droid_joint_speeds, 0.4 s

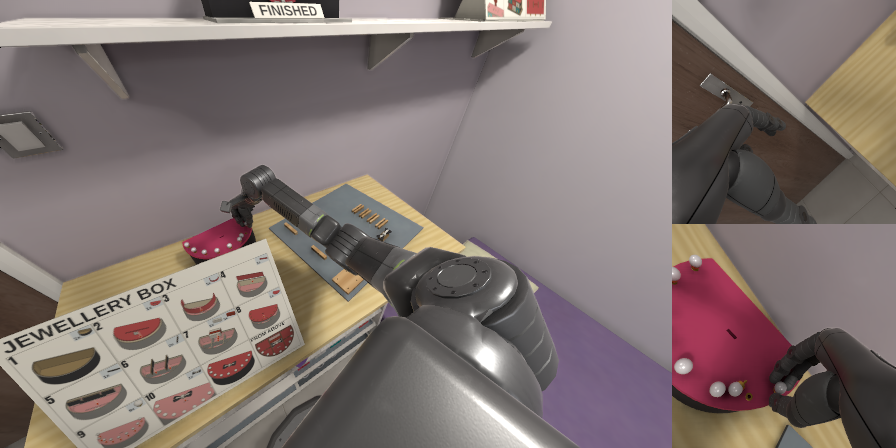R joints 49 22 -22 66 32 -70 -1, 647 -263 93, -1 -1 -100, 98 18 -1, 8, tips 15 35 125, 25 58 125, 5 59 125, -10 43 56, -22 42 51. L joints 86 40 -57 45 82 -74 -27, 658 378 280, -1 0 -100, -89 45 1, 96, tips 15 13 123, 23 -104 125, 6 -106 126, -10 -40 66, -21 -39 59. Torso joints 314. Base. Head -47 43. Camera 62 -60 629, 47 -54 -70, -73 -68 2

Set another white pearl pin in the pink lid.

[0.00, 0.00, 0.00, 0.00, 0.00, 0.00, 0.00, 0.81, 0.000, -0.008, 0.000, -0.006, 0.015, -0.001, 0.003, 0.005, 0.000, 0.000, -0.005, 0.021, 0.001, -0.006, 0.014, 0.00, 0.00, 0.00, 0.00, 0.00, 0.00, 0.00, 0.00, 0.000, 0.000, 0.000, 0.000, 0.000, 0.000, 0.000, 0.000, 0.000, 0.000, 0.000, 0.000, 0.000, 0.000, 0.000, 0.000, 0.000, 0.000, 0.000, 0.00, 0.00]
